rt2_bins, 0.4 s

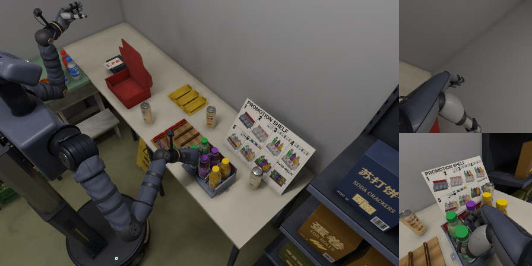R 491 -378 164, 63 32 -71, 45 -89 0, 27, tips 15 18 124, 15 75 125, 7 45 69, -10 41 61, -22 40 55. L 546 331 606, 92 -40 5, -40 -92 -1, 96, tips 15 12 123, 21 -106 124, 4 -106 125, -13 -107 122, -28 -104 102. Base. Camera -70 -867 1272, 47 38 -80, 62 -78 -1

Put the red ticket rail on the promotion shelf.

0 124 127 147 126 129 131 187 128 128 128 128 128 128 128 127 131 128 128 129 128 128 129 128 128 128 128 128 128 0 128 128 128 128 128 128 128 128 128 128 128 128 128 128 128 128 128 128
